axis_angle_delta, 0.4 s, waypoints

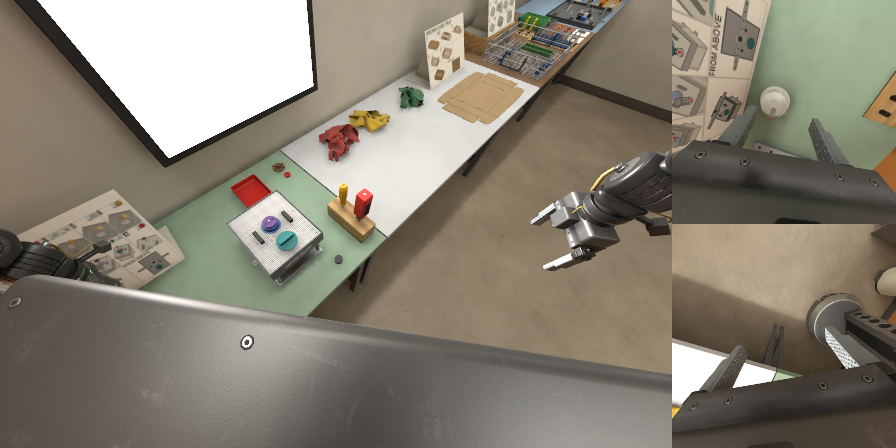R 419 -440 1127, 0 0 -100, -100 6 0, 110. L 190 638 965, 0 -1 -100, -52 -85 1, 73. Base. Camera 117 10 1598, 51 8 -86, 15 -99 0

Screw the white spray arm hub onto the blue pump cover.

right position: 0.0 0.0 0.0; rotation: 0.08 -0.04 1.00 0.5
left position: -1.5 3.0 -2.4; rotation: 0.36 0.02 0.93 0.4
